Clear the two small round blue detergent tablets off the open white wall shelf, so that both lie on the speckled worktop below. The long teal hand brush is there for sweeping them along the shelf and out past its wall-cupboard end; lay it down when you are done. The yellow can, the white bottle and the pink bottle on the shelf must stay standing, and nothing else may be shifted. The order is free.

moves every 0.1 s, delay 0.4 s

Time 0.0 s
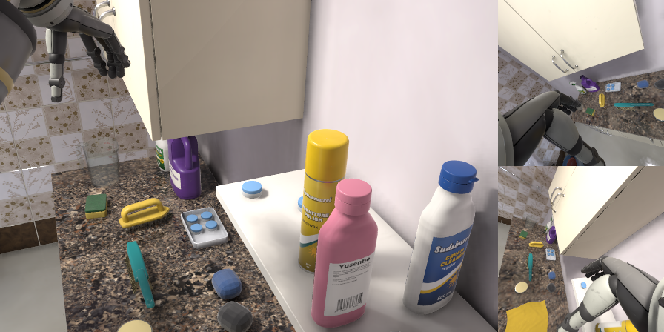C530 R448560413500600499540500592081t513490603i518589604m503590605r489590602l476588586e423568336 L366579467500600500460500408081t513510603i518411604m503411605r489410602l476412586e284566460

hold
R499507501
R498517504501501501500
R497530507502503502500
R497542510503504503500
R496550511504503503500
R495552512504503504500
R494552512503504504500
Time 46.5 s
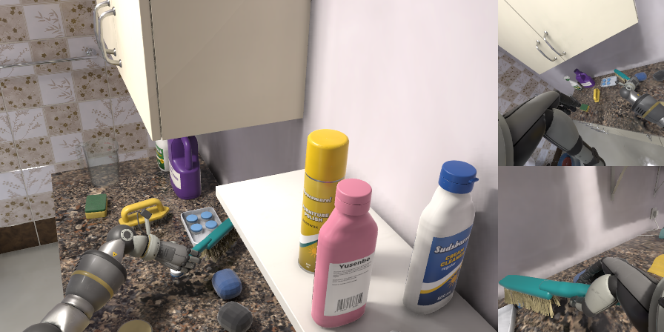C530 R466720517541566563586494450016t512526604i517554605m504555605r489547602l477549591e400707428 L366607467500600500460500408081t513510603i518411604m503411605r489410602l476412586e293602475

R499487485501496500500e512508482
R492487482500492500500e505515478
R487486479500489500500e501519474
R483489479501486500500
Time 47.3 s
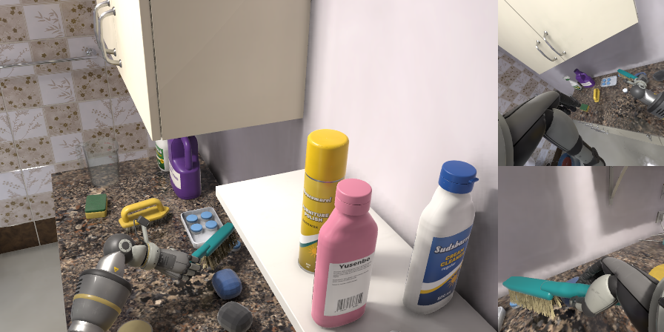C530 R466715504533567566591494460016t512526604i516554605m502555605r489547602l477549591e410715412 L366607467500600500460500408081t513510603i518411604m503411605r489410602l476412586e293602475

R480500493500483500500
R480502495501482500500
R481503497501482500500
R480505499501483500500e510499480
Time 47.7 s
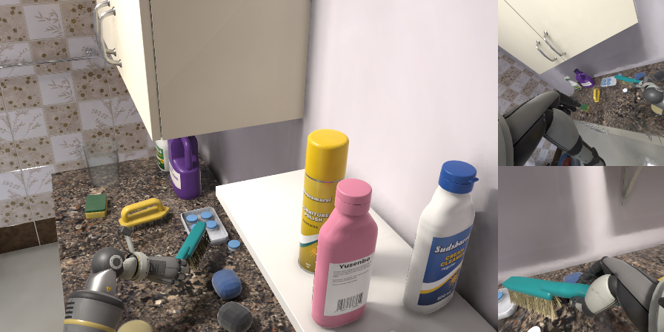C530 R457712497516567573599494484016t512526604i516554605m502555605r489547602l477549591e412721400 L366606467500600500460500408081t513510603i518411604m503411605r489410602l476412586e293602475

R480507501501483500500
R481513502501484500500
R484517503501486501500
R489518502500490501500
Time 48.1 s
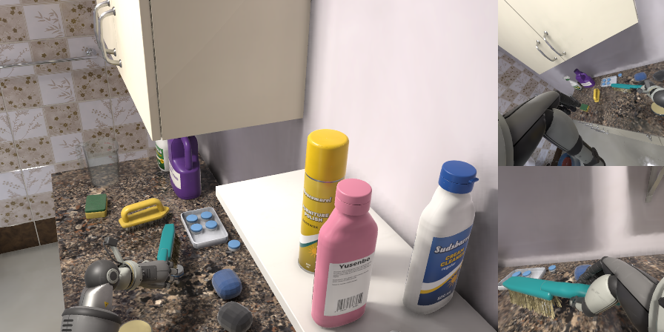C530 R448713495496567574599494510016t512526604i516554605m502555605r489547602l477549591e414723390 L366607467500600500460500408081t513510603i518411604m503411605r489410602l476412586e293602475

R494515501500495500500
R498509500
hold
hold
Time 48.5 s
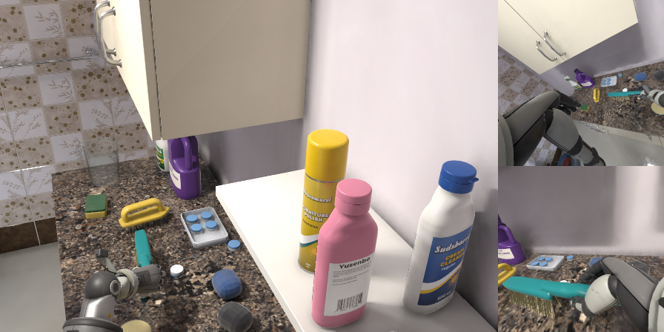C530 R439719495479567571594495533016t512526604i516554605m502555605r489547602l477549591e418722384 L366607467500600500460500408081t513510603i518411604m503411605r489410602l476412586e293602475

Rt502527489m501492497
R500500500502500501500
R500504500502500502500
R500509500501500502500
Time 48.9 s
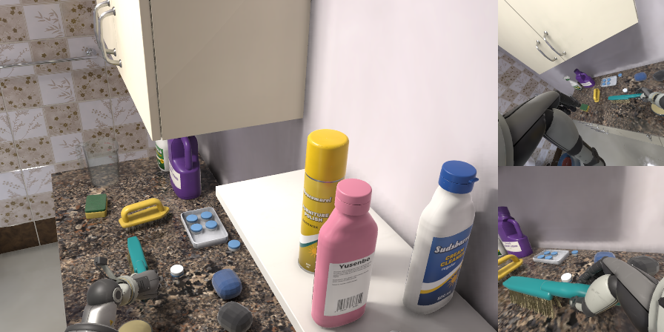C530 R438723496476568569593495537016t512526604i516554605m502555605r489547602l477549591e417723382 L366607467500600500460500408081t513510603i518411604m503411605r489410602l476412586e293602475

R500512500501500503500
R500513500501500503500t503526489i501482492m501493497
R500512499501500503500
R500510499
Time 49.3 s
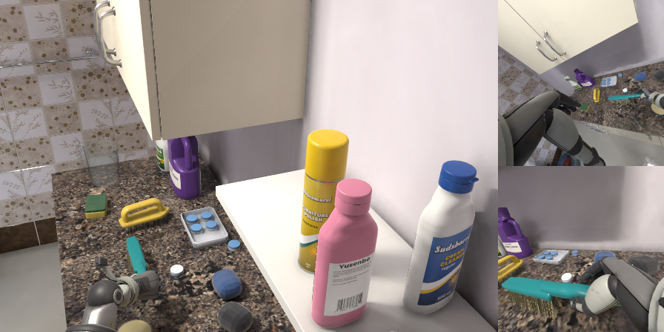C530 R438724496475567570593495537016t511525604i516554605m502555605r489547602l477549591e417723382 L366607467500600500460500408081t513510603i518411604m503411605r489410602l476412586e293602475

R500506500501500501500t505528488i499484494m500492497
Rt506530486i498484494m500492497r501499500
Rt506531486
Rt506530487m501496499l499500500
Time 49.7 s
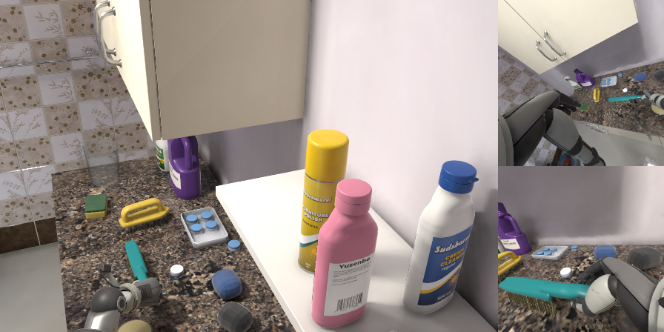C530 R438729496473566570593499537016t510525604i519553605m503555605r489547602l477549591e415724381 L366607467500600500460500408081t513510603i518411604m503411605r489410602l476412586e293602475

R500500500500500501500t506528488r500501500
R501500501499500502500t506526489i498484494m501497499
R503499502498500504500t505524490i498485494
R505499502497500506500t505522491i498486495r500499500
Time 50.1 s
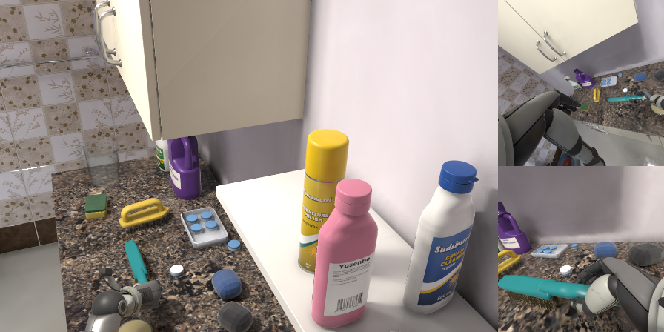C530 R438731496472565571593499537014t511526604i520553605m502552604r490546602l478549591e415724381 L366607467500600500460500408081t513510603i518411604m503411605r489410602l476412586e293602475

R506499502497500507500t505521492i497487495
R506500502497500507500i497487496m500497499
R505499502498500506500i498486495r500501500
R505500502498500506500t504523491i498484494
